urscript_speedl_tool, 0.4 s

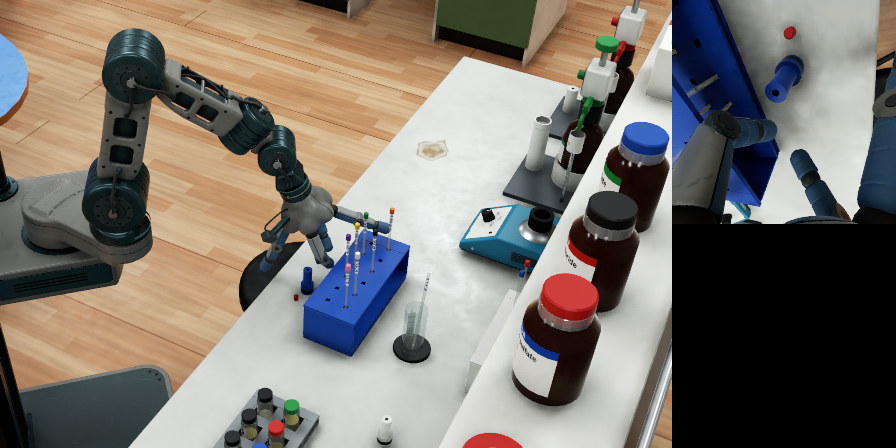R 30 1196 1370, 37 93 2, -7 0 100, 27, tips 0 -23 157, 124 0 138, 0 23 157, -124 0 138. Camera 1253, 3 63 77, 100 -4 0

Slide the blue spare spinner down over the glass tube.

speedl(in_tool([0.021, -0.047, -0.056, -0.16, 0.00, -0.40]), a=5)
rq_move(212)
set_thumb([0.000, 0.000, 0.000])
set_index([0.000, 0.000, 0.000])
set_middle([0.000, 0.000, 0.000])
set_ring([0.000, 0.000, 0.000])
